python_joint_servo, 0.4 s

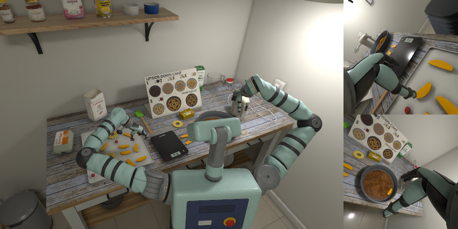R joints 138 81 -76 108 -118 114 -159, 469 -194 344, 0 0 -100, 100 0 0, 81, tips 13 -10 103, 18 89 104, 3 90 105. L joints 67 94 -47 100 157 -87 -37, 477 328 97, 0 -1 -100, -12 99 -1, 49, tips 13 2 104, 12 -81 105, 5 -37 62. Torso joints 161. Base. Camera -386 220 964, 78 -7 -62, -6 -100 4
right.servo_j([2.413, 1.410, -1.330, 1.881, -2.059, 1.989, -2.777])
right.gripper.move(0.081)
right.move_thumb(0.013, -0.010, 0.103)
right.move_index(0.018, 0.089, 0.104)
right.move_middle(0.003, 0.090, 0.105)
left.servo_j([1.171, 1.638, -0.816, 1.738, 2.735, -1.521, -0.645])
left.gripper.move(0.049)
left.move_thumb(0.013, 0.002, 0.104)
left.move_index(0.012, -0.081, 0.105)
left.move_middle(0.005, -0.037, 0.062)
torso.move(0.161)
base.move(0.000, 0.000, 0.000)

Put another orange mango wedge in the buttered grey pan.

right.servo_j([2.406, 1.423, -1.329, 1.882, -2.055, 1.981, -2.783])
left.servo_j([1.181, 1.629, -0.818, 1.741, 2.725, -1.523, -0.629])
left.move_thumb(0.013, 0.003, 0.104)
left.move_index(0.013, -0.082, 0.105)
base.move(-0.020, 0.065, 0.035)
